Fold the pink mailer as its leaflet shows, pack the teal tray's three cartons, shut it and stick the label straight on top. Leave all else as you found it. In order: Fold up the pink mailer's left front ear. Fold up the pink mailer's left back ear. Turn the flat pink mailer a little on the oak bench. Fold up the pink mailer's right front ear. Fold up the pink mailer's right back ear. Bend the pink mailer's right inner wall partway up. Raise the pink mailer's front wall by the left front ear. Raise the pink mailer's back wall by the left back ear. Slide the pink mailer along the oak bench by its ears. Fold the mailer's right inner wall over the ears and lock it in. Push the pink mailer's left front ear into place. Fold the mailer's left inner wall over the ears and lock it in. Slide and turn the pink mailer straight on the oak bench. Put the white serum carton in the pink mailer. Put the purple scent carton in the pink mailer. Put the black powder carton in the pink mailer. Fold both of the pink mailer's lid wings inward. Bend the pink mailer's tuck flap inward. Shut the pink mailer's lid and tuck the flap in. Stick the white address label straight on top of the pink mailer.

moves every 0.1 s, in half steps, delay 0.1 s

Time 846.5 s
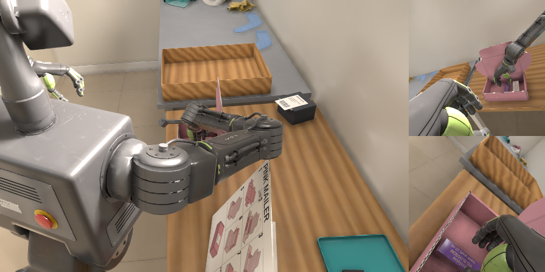C539 R488702485506600500499500600040t515519624i521574625m504574625r488575621l472576609e532632403 L396639470535593492419526447031t515476625i521430625m504431625r487430622l473428609e302605413

R502472497
hold
hold
hold
R497480475t500488500i500513500m500512500r500512500l500512500
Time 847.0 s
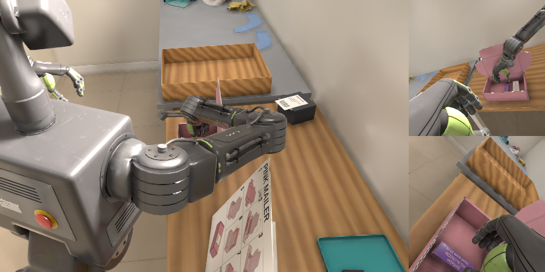C539 R488697485506600500499500600040t515519624i521574625m504574625r488575621l472576609e533628404 L396639470535593492419526447031t515476625i521430625m504431625r487430622l473428609e302605413

R496462450t500482500i500519500m500518500r500517501l500517499
R497446430500498500500r500515500
R497440415500496500500i500507500
R501438408499496502500l500502499e544468452
